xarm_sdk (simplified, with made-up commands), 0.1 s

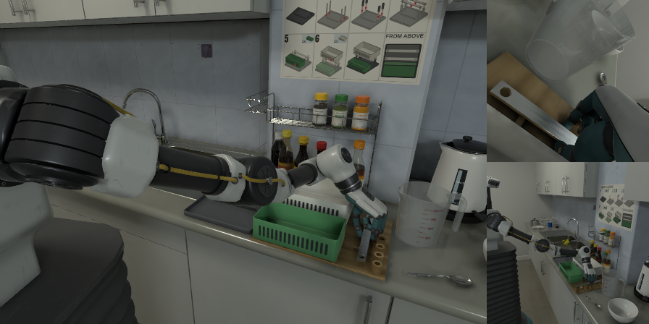R 480 -625 875, -10 3 -99, -23 -97 0, 7, tips 15 31 124, 15 62 125, 7 43 73, -10 40 65, -22 39 59. Base. Camera -266 -457 1376, 90 21 -38, 22 -98 -1
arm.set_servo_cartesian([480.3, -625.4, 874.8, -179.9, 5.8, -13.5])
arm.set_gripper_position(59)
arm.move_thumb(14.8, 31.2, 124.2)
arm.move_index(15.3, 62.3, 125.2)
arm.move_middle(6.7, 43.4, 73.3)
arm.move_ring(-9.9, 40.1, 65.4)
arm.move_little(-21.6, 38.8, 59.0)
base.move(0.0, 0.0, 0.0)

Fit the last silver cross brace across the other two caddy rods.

arm.set_servo_cartesian([480.6, -625.7, 887.2, -179.9, 5.8, -13.5])
arm.set_gripper_position(0)
arm.move_thumb(15.8, 44.9, 120.3)
arm.move_index(17.2, 48.6, 121.3)
arm.move_middle(6.6, 43.4, 70.7)
arm.move_ring(-9.9, 40.1, 62.8)
arm.move_little(-20.5, 38.8, 56.5)
base.move(0.0, 0.1, 0.0)
